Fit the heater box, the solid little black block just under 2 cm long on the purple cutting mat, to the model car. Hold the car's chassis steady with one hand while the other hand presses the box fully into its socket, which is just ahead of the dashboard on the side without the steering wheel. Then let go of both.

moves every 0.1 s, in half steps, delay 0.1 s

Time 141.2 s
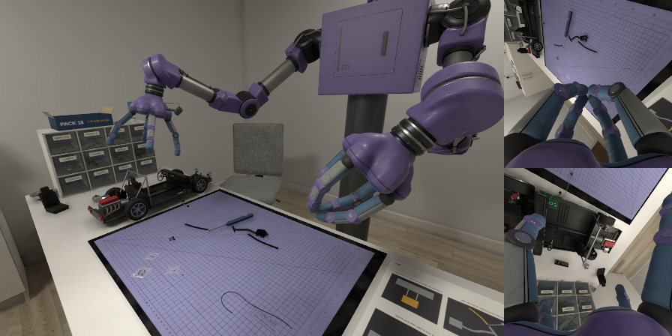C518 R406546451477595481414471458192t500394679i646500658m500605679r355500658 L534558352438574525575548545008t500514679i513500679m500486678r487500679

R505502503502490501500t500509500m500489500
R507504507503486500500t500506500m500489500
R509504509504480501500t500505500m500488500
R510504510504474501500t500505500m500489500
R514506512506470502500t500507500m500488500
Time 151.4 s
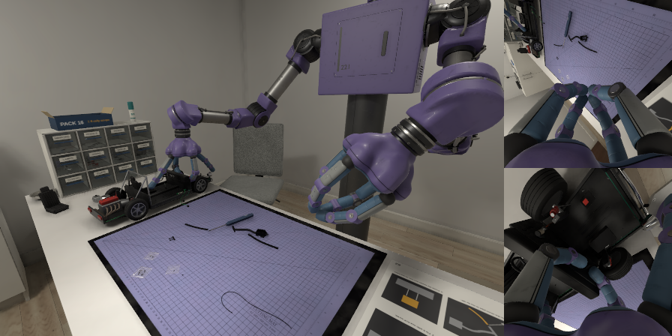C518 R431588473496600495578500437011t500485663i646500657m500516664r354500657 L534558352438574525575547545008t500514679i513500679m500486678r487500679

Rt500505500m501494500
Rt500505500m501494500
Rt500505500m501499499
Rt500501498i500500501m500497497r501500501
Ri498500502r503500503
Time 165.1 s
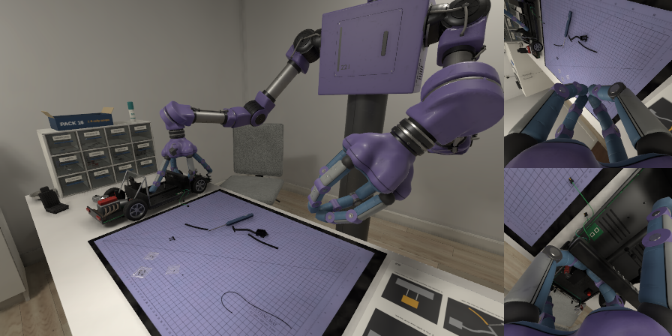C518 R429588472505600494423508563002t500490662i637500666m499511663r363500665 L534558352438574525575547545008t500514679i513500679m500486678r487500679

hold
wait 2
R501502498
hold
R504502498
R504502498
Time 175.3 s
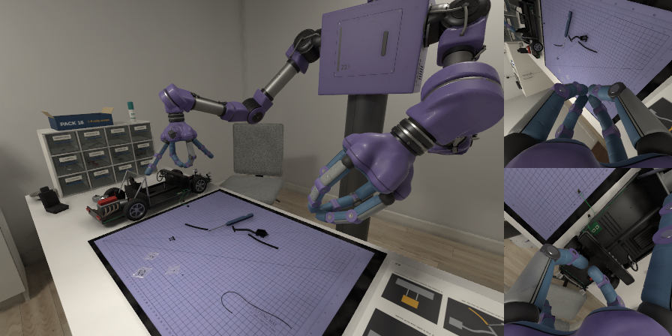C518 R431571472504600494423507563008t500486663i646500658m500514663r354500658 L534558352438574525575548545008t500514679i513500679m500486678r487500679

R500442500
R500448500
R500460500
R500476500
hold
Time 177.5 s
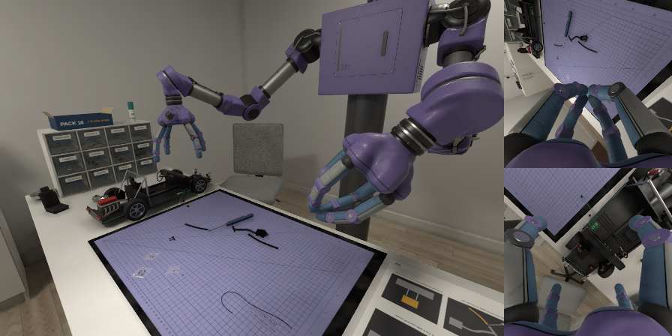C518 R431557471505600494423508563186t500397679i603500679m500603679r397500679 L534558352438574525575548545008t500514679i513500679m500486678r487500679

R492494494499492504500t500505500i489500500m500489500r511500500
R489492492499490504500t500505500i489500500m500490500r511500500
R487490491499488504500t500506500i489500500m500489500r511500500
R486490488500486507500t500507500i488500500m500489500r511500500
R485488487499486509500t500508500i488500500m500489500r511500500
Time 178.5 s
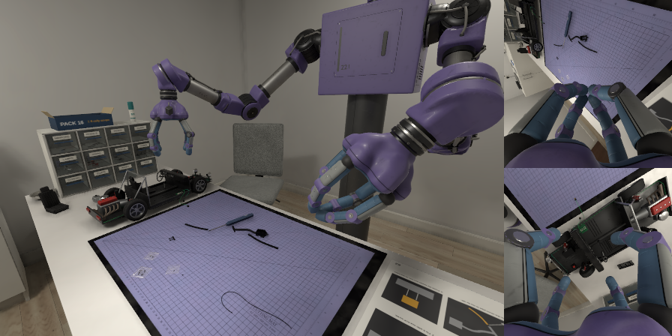C518 R423552466495600493410499544128t500422679i568500679m500569679r431500679 L534558352438574525575547545008t500514679i513500679m500486678r487500679

R482488487499484509500t500511500i488500500m500488500r512500500
R482488487500484507500t500512500i488500500m500487500r513500500
R482490487500484507500t500512500i488500500m500487500r513500500
R483492486499486509500t500512500i488500500m500487500r513500500
R484496484499488509500t500513500i487500500m500487500r513500500
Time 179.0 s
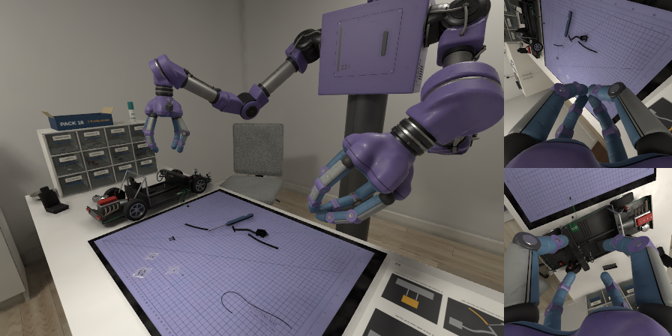C518 R418549462489599491404492528092t500439679i550500679m500551679r450500679 L534558352438574525575547545008t500514679i513500679m500486678r487500679

R483498483500488507500t500513500i487500500m500487500r513500500
R482502484500488507500t500513499i487500499m500486499r514500499
R483502486500488507500t500513499i487500499m500486499r514500499
R486504485500488507500t500512500i489500500m500488500r512500500
R486504482498488506500t500511500i495500500m500495500r505500500
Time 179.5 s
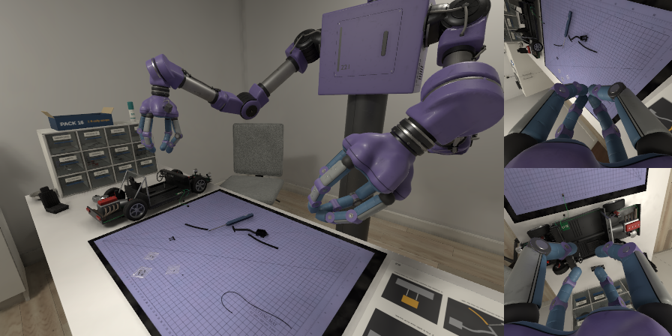C518 R413548458484598489403486517052t500460679i531500679m500531679r469500679 L534558352438574525575547545008t500514679i513500679m500486678r487500679

R484504484498488506500t500511500i496500500m500496500r504500500
R483504486500488507500t500501499i496500498m500495498r505500498
R484506484501488506500t500500499i495500498
R484506484499490504500t500501500i499500500m500499499r501500499
R484506484498490506500t500504500i499500500m500499500r501500500
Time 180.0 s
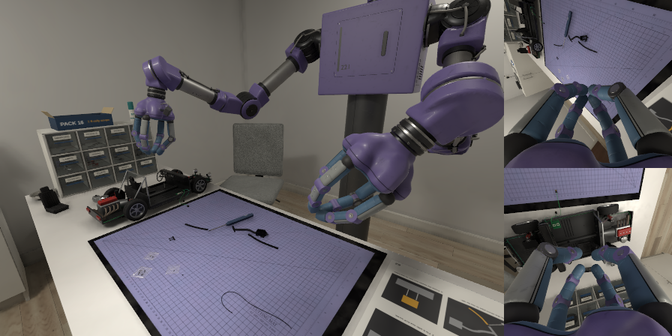C518 R409550454480597487402481506032t500470678i522500678m500522678r479500678 L534558352438574525575547545008t500514679i513500679m500486678r487500679

R484504484500488507500t500503500m500499500r501500500
R484504484500488507500
R484506484498490506500t500499500i501500500m500501500r499500500
R486506488498492506500t500501500i499500500m500499500r500500499
R488506489499492504500t500501500
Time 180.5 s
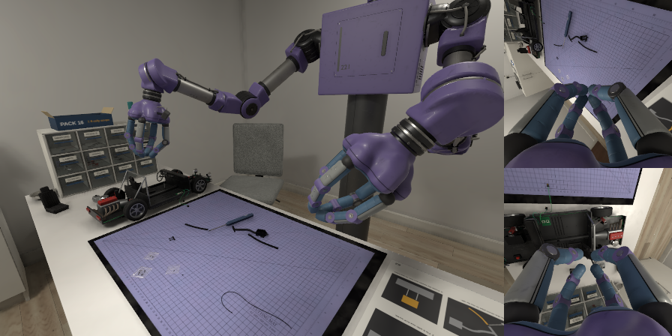C518 R404551449477596484403476496028t500474678i522500678m500521678r480500678 L534558352438574525575547545008t500514679i513500679m500486678r487500679

R490508490500494503500r501500500
R491510491500496503500t500502501i502500501m500503501r497500502
R495512494t500501500i499500500m500500499r500500501
R495512497499498502500t500502501i502500501m500503501r498500501
R497512498t500501500
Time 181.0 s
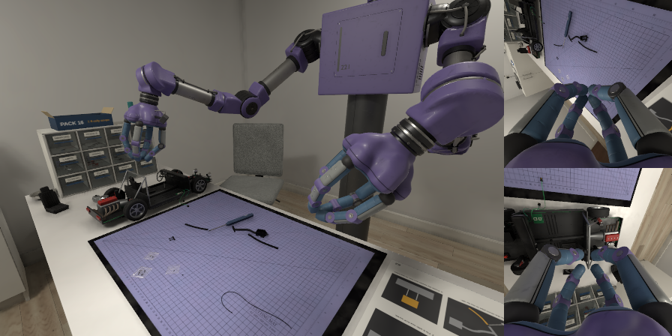C518 R402553447475595483404473491026t500476679i522500678m500521678r478500678 L534558352438574525575547545008t500514679i513500679m500486678r487500679

R497512498
R497514498
R497514498
R497512498
R497512498
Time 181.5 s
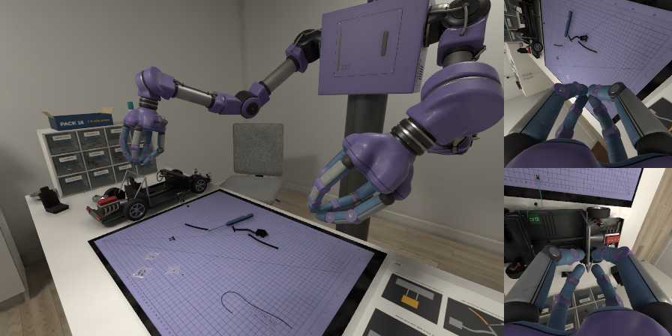C518 R400557446475595482404473491027t500477679i523500679m500523679r477500679 L534558352438574525575547545008t500514679i513500679m500486678r487500679

R497512498
R497512498
R498510499
R498508499
R498506499
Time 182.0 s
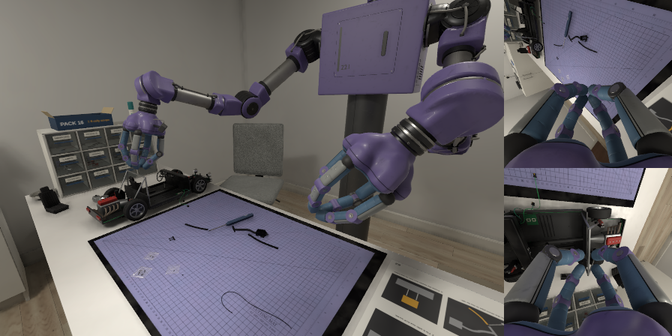C518 R400560445475595483404473491027t500477679i523500679m500523679r477500679 L534558352438574525575547545008t500514679i513500679m500486678r487500679

hold
hold
R500500500
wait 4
R498504499
R497508498
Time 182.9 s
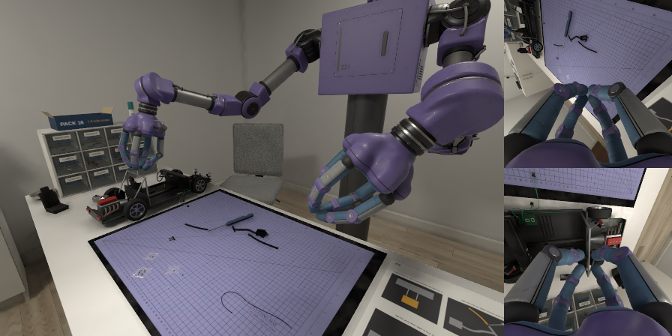C518 R399561445475595483404473491027t500477679i523500679m500523679r477500679 L534558352438574525575548545008t500514679i513500679m500486678r487500679

R495516497
R495520497
R493524495
R493526495
R493524495
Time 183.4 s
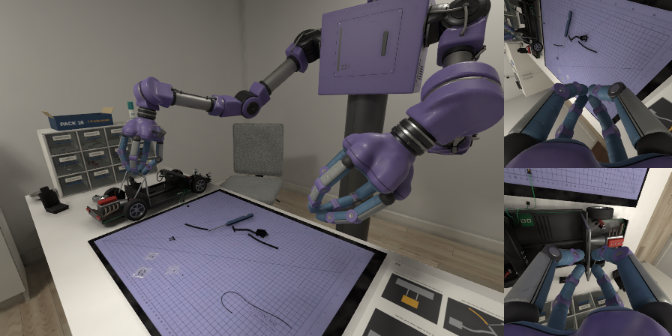C518 R398565445475595483404473491027t500477679i523500679m500523679r477500679 L534558352438574525575547545008t500514679i513500679m500486678r487500679

R493522495
R495516497
R498510499
R500504500
hold
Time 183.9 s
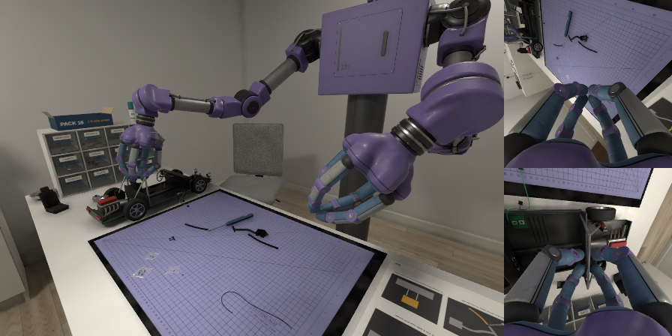C518 R397570443475595483404473491027t500477679i523500679m500523679r477500679 L534558352438574525575547545008t500514679i513500679m500486678r487500679

hold
Rt500505500i495500500m500495500r505500500
hold
Rt500505500i494500500m500495500r505500500
Rt500505500i494500500m500494500r505500500
Rt500505500i494500500m500495500r505500500
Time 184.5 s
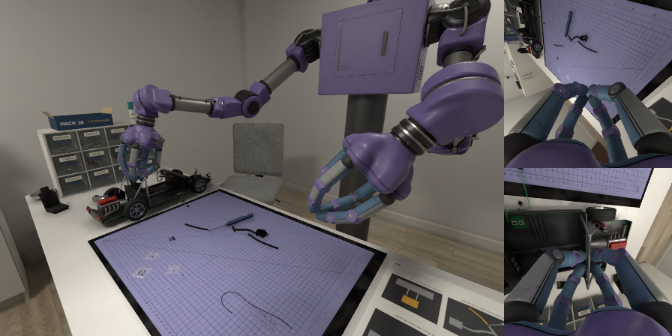C518 R397571443475595483404473491018t500482679i518500679m500519679r482500679 L534558352438574525575547545008t500514679i513500679m500486678r487500679

Rt500505500i494500500m500494500r505500500
Rt500505500i494500499m500494499r506500499
Rt500505500i494500499m500494499r506500499
Rt500505500i493500499m500494499r506500500
Rt500506499m500493499r506500499
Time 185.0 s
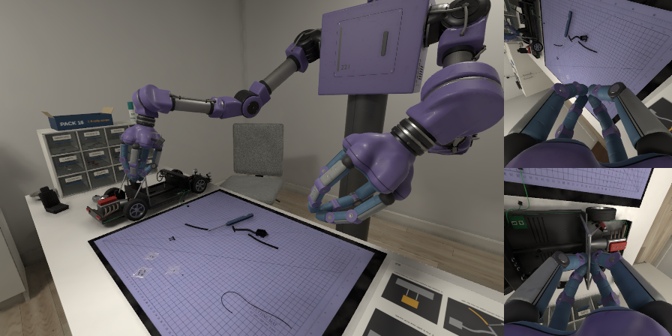C518 R397571443475595483404473491005t500488680i512500680m500512680r488500680 L534558352438574525575547545008t500514679i513500679m500486678r487500679

Rt500505498i493500497m500494497r506500497
Rt500507496i490500495m500490495r509500495
Rt500507496
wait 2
Ri491500495
Rr508500496
Rt500506497m500491495
hold
Ri492501496
Rm499492496
hold
Rt500505497
Rr507500496
hold
Rt500505497
hold
R500498500i493502495m499493495
R502496501t500505497r507499496
R500494503i493501496m498493496
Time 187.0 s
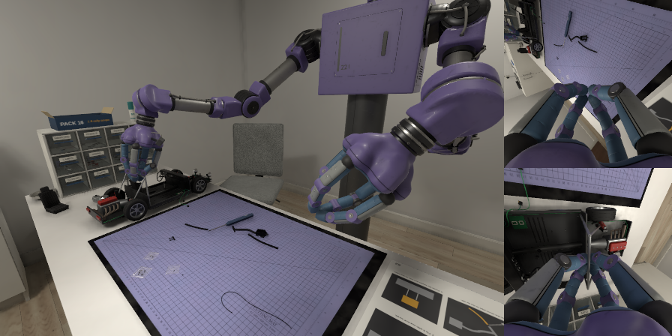C518 R397570443475595482404473491003t500489680i511501680m500512680r489500680 L534558352438574525575547545008t500514679i513500679m500486678r487500679

R502492504502500501500
R502490504t500504497
R504488505t500511493i483501490m499482489r517499490
R502484504t500520487i472501480m500471480r528499480
R503482502t500525484i465501474m501464473r535500474
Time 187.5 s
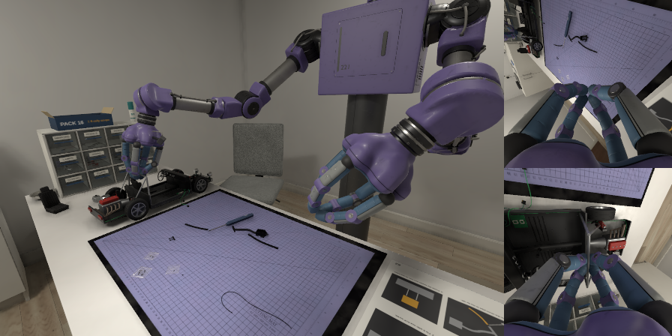C518 R398569444475595483404473491001t500490679i509500679m498511680r489500680 L533558352438574525576547545008t500514679i513500679m500486678r487500679

R502476501t500525484
R502472501i467501475
R502474501m502466475
R502480501r535499475
R503472502t500525484i467501475m503465475
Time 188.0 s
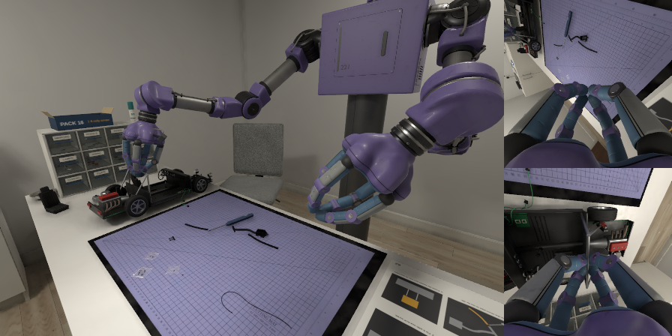C518 R398568445475595483404473491000t500491679i507499678m497509679r490501679 L533558352438574525576547545008t500514679i513500679m500486678r487500679

hold
Ri466501475r535500474
hold
hold
Rm502465474
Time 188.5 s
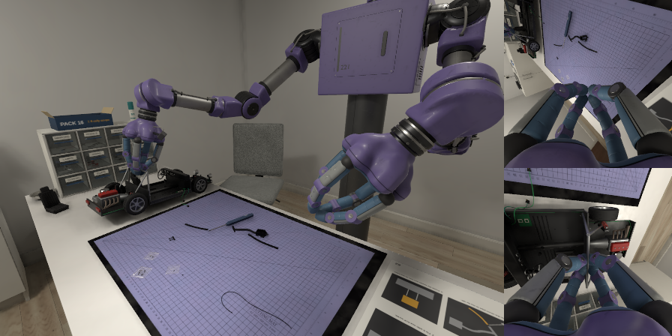C518 R398566445474595483404473491000t500491680i507499679m498509679r490501680 L533558352438574525576547545008t500514679i513500679m500486678r487500679

hold
hold
hold
hold
R503484500
hold
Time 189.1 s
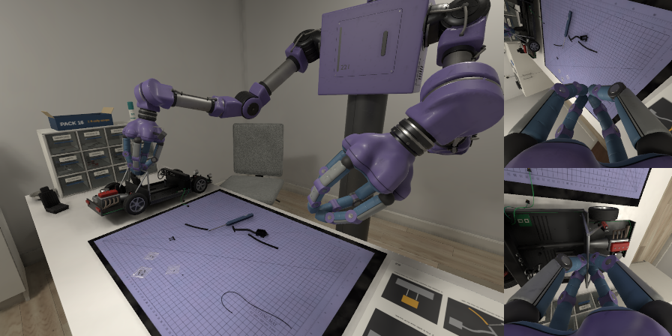C518 R398566445474595483404473491000t500491680i507499679m498509679r490500680 L533558352438574525576547545008t500514679i513500679m500486678r487500679

hold
hold
hold
hold
hold
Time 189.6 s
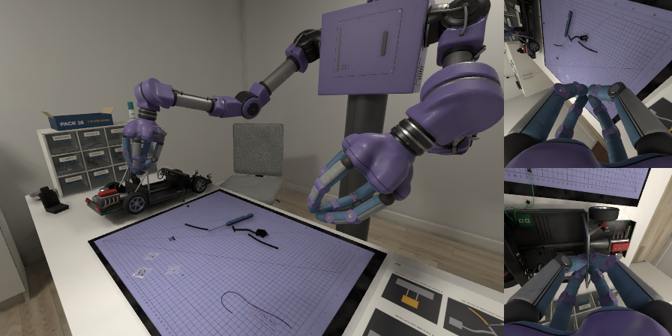C518 R398565445474595483404473491000t500491680i507499679m498509679r490500680 L533558352438574525576547545008t500514679i513500679m500486678r487500679

R503486500
R504486498500498500500
R506486495500496500500
R509486491499494502500
R509486487497494500500
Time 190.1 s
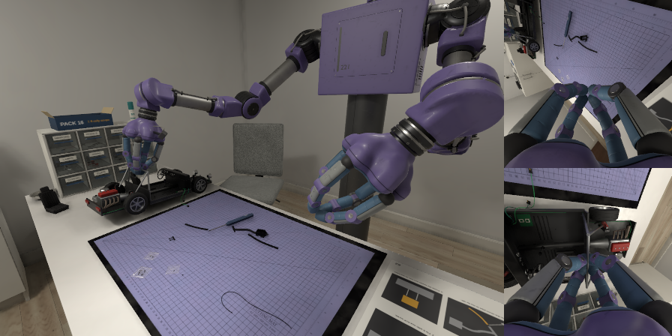C518 R399565444475595482405473489000t500491680i507499679m498509679r490500680 L533558352438574525576547545008t500514679i513500679m500486678r487500679

R507486483497492500500
R505484479499492502500
R505484476499490502500
R505484472497488500500
R508486469497488500500
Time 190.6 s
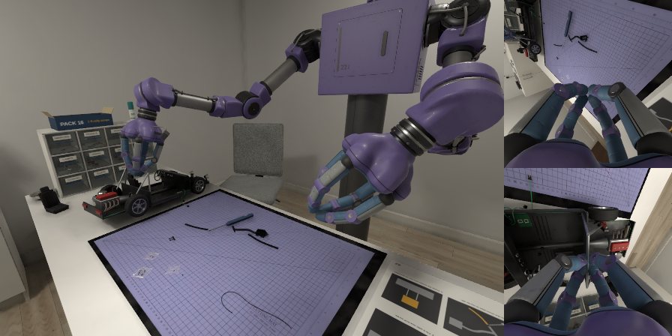C518 R400565439476595478406472481000t500491680i507499679m498509679r490500680 L533558352438574525576547545008t500514679i513500679m500486678r487500679

R512486466499486502500
R515486469499484502500
R515486472500484500500
R520486475502482501500
R528486478503480500500
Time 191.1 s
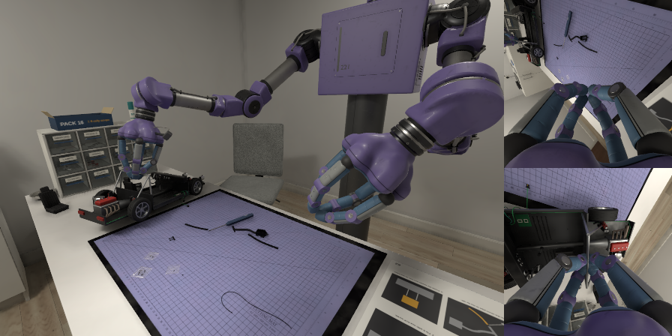C518 R403565430479594474410471468000t500491680i507499679m497509679r490500680 L533558352438574525576547545008t500514679i513500679m500486678r487500679

R533488482503478500500
R536488487501476498500
R541488490503474500500
R543488494504474498500
R545486492504474498500
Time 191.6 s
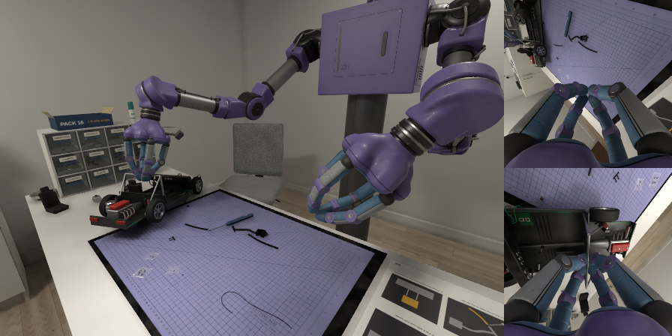C518 R413565426485595473419472448000t500491680i507499679m497508679r490500680 L533558352438574525576547545008t500514679i513500679m500486678r487500679

R544486497504474498500
R543486501503474500500
R542486503504474501500
R544488504506474499500
R544486504506474499500
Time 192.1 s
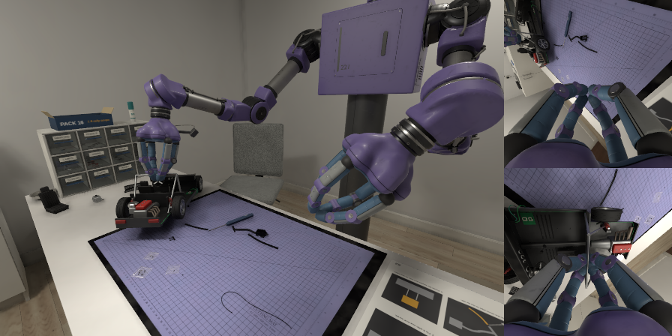C518 R425565425492596473434475429000t500491680i507499679m497508679r490500680 L533558352438574525576547545008t500514679i513500679m500486678r487500679

R544486507506474499500
R544488511506476499500
R542488513504474501500
R541488512504474501500
R540488509504476501500
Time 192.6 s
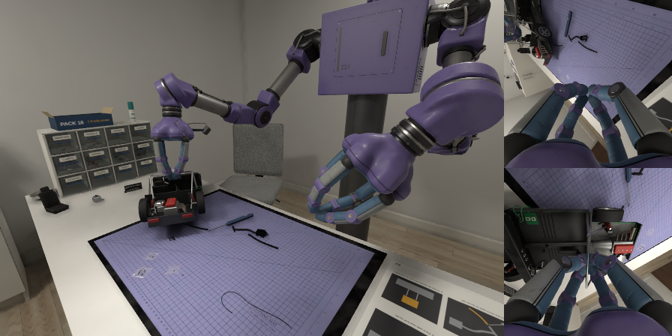C518 R437564428497597476454478414000t500491680i507499679m497508679r490501680 L533558352438574525576547545008t500514679i513500679m500486678r487500679

R540488506504478501500
R538486505504480501500
R534486504504482501500
R529488501504484501500
R524490500503488500500
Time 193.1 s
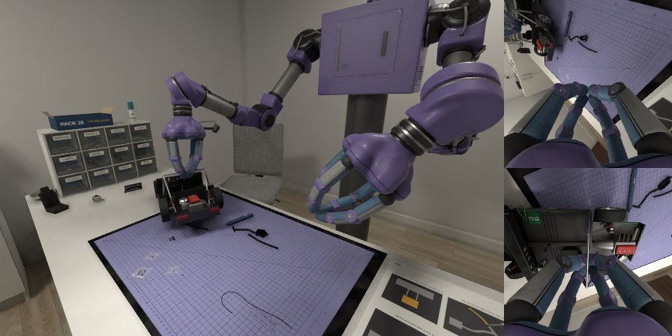C518 R446564429500598479471480406000t500491680i507499679m497508679r490501680 L533558352438574525576547545008t500514679i513500679m500486678r487500679

R520488499503492500500
R514486498502494501500
R512486494500496500500
R509488494500498500500
R505488496
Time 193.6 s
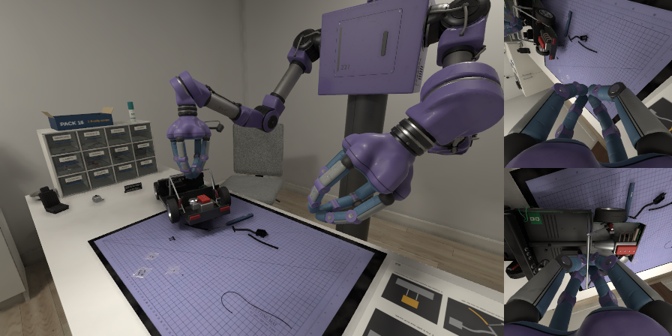C518 R451564428502598481477482404000t500491680i507499679m498508679r490501680 L533558352438574525576547545008t500514679i513500679m500486678r487500679

hold
hold
hold
hold
hold
